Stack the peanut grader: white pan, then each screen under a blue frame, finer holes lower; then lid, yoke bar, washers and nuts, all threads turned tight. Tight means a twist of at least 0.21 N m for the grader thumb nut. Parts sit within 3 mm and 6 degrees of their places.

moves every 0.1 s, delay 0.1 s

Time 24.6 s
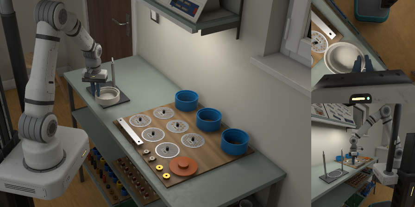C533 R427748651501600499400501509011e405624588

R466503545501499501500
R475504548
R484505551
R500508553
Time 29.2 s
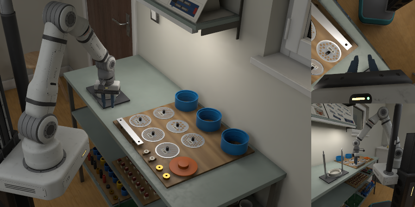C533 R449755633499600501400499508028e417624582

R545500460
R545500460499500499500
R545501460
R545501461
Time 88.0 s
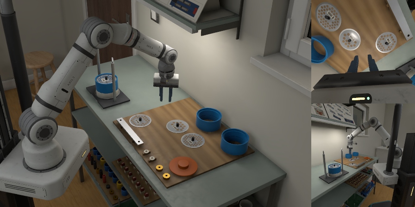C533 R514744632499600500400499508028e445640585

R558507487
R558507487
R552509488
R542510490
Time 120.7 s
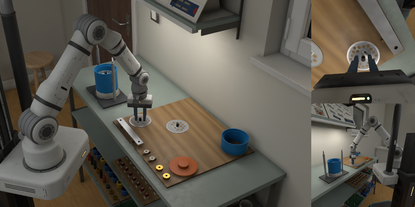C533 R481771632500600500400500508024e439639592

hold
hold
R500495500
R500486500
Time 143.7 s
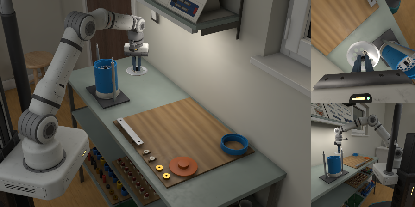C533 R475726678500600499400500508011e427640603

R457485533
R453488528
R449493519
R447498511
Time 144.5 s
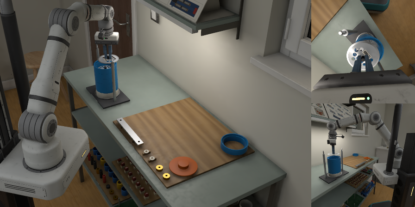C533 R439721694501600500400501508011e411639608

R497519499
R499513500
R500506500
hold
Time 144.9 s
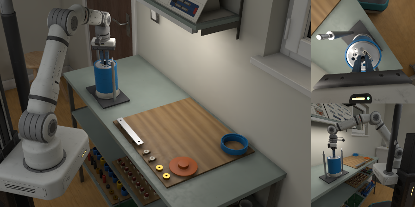C533 R436728693500600500400500508011e410639609

hold
hold
R500500500500500500517
hold
hold
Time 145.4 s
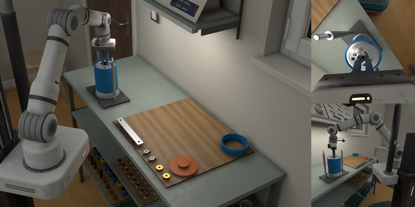C533 R436729693500600500400500508011e410639609

hold
hold
hold
R500498499
R501489499
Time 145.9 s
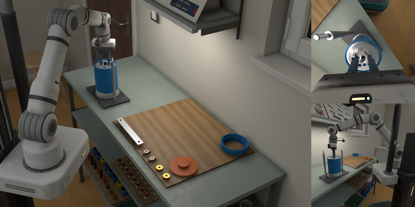C533 R436729693500600500400500508028e410639609

R503479498
R513477494
R525482488
R540487481
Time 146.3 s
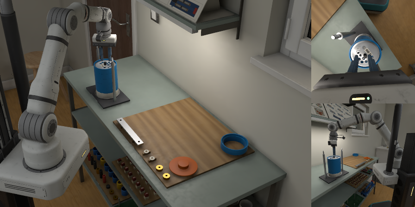C533 R439722692500600500400500508028e410638607

R548490476
R552493473
R552497471
R550503470
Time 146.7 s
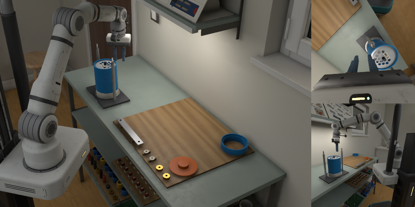C533 R458718682500600500400500508028e417636602

R549507468
R547511466
R545514464
R543515463
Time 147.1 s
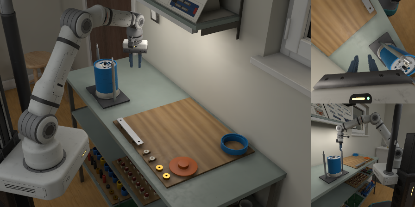C533 R480722667500600500400500508028e428635596

R543515463
R543515462
R542515461
R541514461
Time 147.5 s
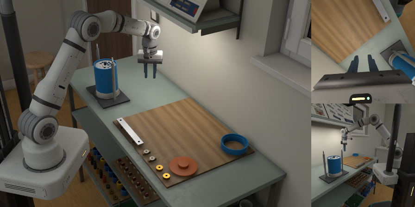C533 R495728654499600500400499508028e434636592

R542513461500501499500
R542514461
R542514460
R542514460
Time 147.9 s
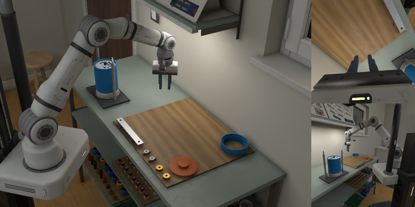C533 R512733639500600500400500508028e442638587

R542514460
R542514461
R541514461
R541514461
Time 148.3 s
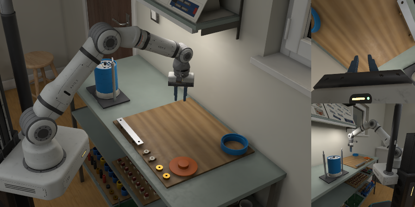C533 R529739623500600500400500508028e452643581

R541514460
R542515460
R542515461
R541516461
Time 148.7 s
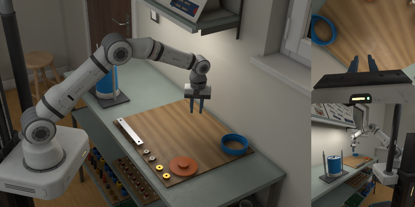C533 R546745607499600500400499508028e463651576

R541516461
R540517461
R539517463
R533517469
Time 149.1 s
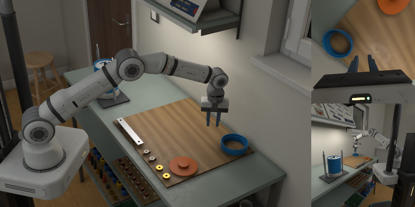C533 R564752590499600500400499508028e477668568

R524516477
R513510488
R505504495499500499500
hold
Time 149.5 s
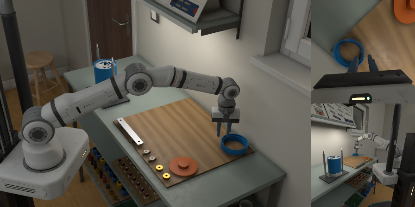C533 R571757583500600500400500508028e482676565

R499499501
hold
hold
hold
R500508500
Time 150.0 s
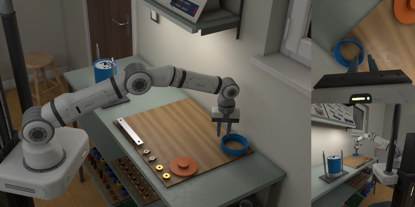C533 R570757583500600499400500508028e482676565

R500517500
R500524500
R500523500
R499519500
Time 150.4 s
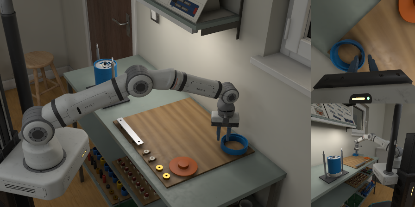C533 R571765583500600499400500508028e483679565

R500513500
R500506501
R500502500
hold
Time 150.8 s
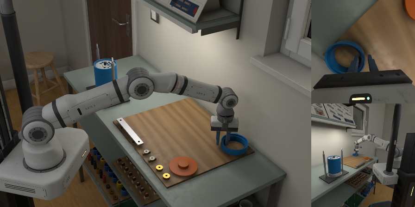C533 R570769584500600499400500508028e484681566

R500500500500500500472
hold
hold
hold
hold
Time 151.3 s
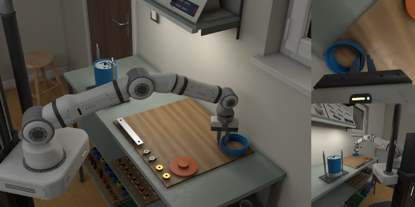C533 R570769584500600499400500508011e484681566

hold
R500498500
R500492500
R500484500
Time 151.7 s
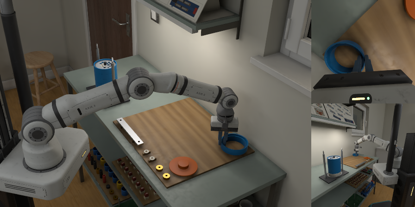C533 R570769584500600499400500508009e484681566

R499480500
R499482500
R500489500
hold
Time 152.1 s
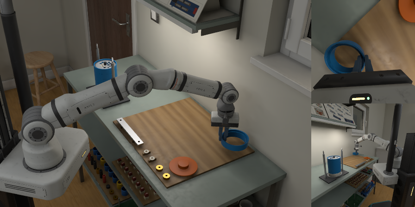C533 R570761584500600499400500508009e482678565

hold
hold
hold
R489492508
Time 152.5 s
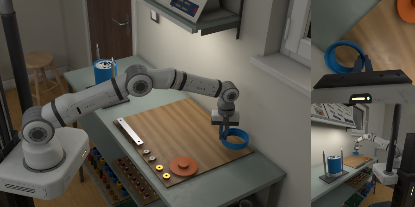C533 R571761584500600499400500508009e483678565

R477484516
R465476526
R459477531
R456478534
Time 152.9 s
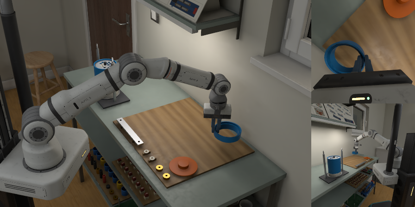C533 R561755591501600499400501508009e477667568

R454478535
R454478534
R455479535
R456480535
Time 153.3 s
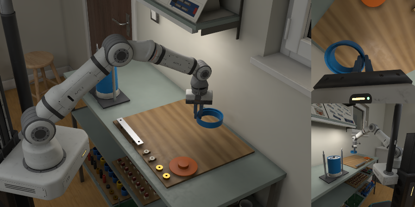C533 R540745606501600499400501508009e461648574

R456479535
R455479535
R455478535
R456478535501500501500
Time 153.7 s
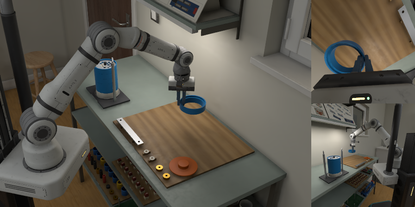C533 R525738619501600499400501508009e452641578

R457477535
R457476534
R457474535
R457473534
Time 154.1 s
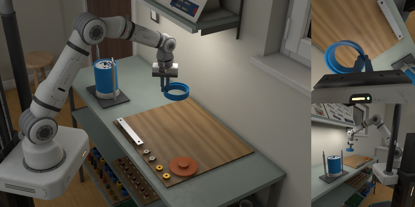C533 R505728634500600500400500508009e437633581

R458473534
R458473533
R458473533
R457474534
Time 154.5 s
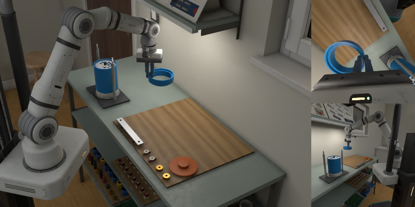C533 R490718646500600500400500508009e429629583

R457474534
R457476534
R457477535
R456479536
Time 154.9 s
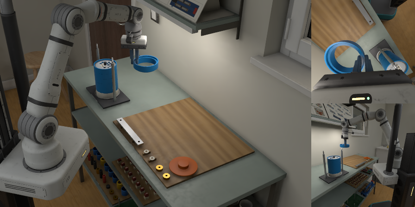C533 R473708660501600500400501509009e421627586

R455482536
R455485536
R455487537
R454490538
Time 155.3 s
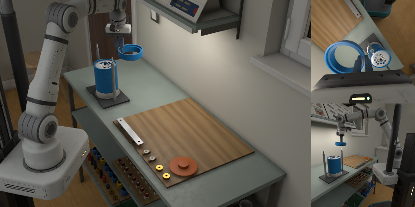C533 R455701674501600500400501509009e414628591

R453494537
R453499536
R454505533
R460515525
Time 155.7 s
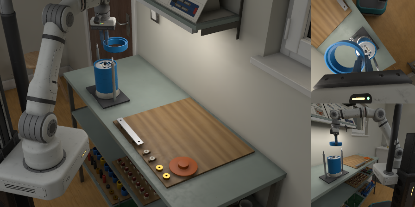C533 R434700690501600500400501509009e407633601

R468524516
R479537507
R487547503
R494546500
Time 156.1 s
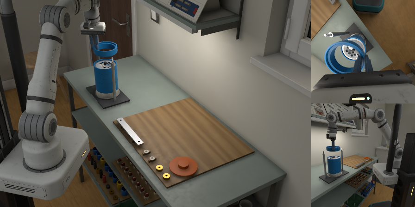C533 R425711695501600500400501508009e404635605

R498536500
R500523499
R501514499
R501507500
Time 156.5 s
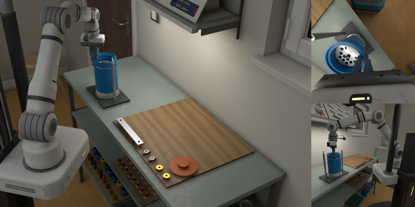C533 R423724695500600500400500508009e404637608

hold
hold
hold
R500500500500500501519
hold
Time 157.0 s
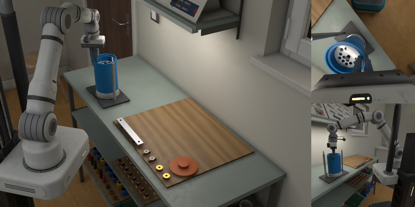C533 R424725695501600500400501509009e404637608

hold
hold
hold
hold
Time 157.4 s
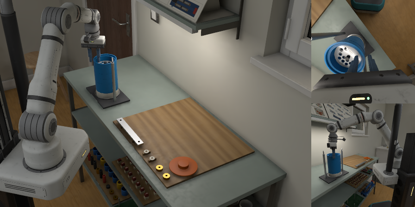C533 R424725695500600500400500509028e404637608

R500494499
R500483499
R501477492500500500532
R502479480
R505485465
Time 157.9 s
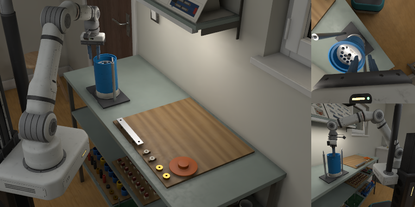C533 R424719693500600500400500509028e404634604

R509488453
R513492447
R516495445
R520499446500501500500
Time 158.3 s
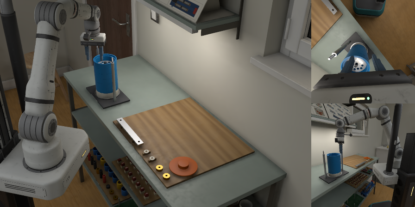C533 R427715677500600500400500509058e404626592

R524503448500503500500
R527506449499506500500
R530509452499510500500
R532512454499512499500
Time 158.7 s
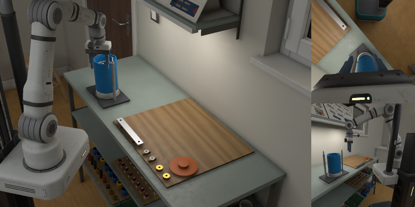C533 R438717653500600500401500514060e404619574

R534514455500513499500
R535515457500513500500
R536516458500513500500
R537516458499513500500
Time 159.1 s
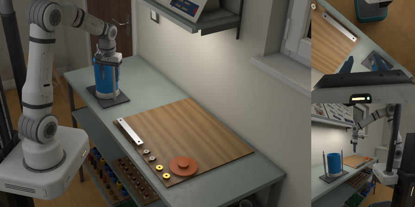C533 R449721638500600501404500530060e406617568

R537516458499513499500
R537515458499513499500
R537516458499513499500
R538515459500513500500
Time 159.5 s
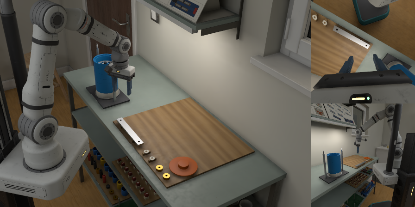C533 R464728621500600500411500546060e410617565

R538516458500513500500
R537515458499513500500
R537515458499513499500
R537515459499513499500
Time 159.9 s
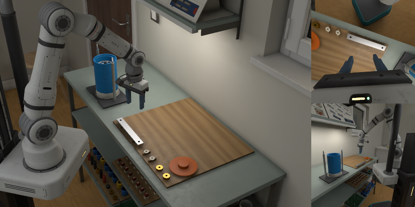C533 R479734604499600501421499562060e418619563

R538516458500513499500
R538516458500513500500
R538515458499513500500
R537515459499513499500
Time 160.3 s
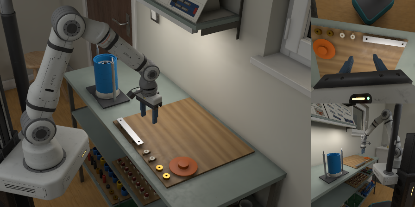C533 R494740587499600501434499575060e428622560

R537516459499513499500
R537517458500510499500
R538517458500506500500
R537518459
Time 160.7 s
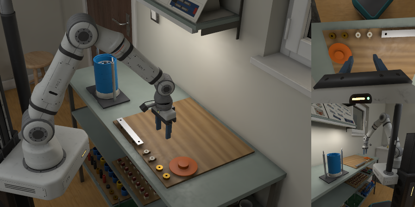C533 R508747571500600501447499585060e440627556

R536518460499501499500
R532518464
R526517471
R517514482
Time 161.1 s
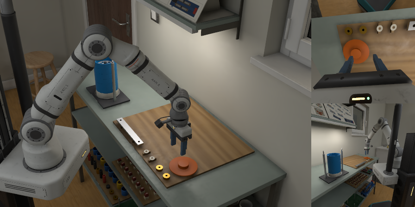C533 R523754555500600500450500586060e452634550

R508507492
hold
hold
hold
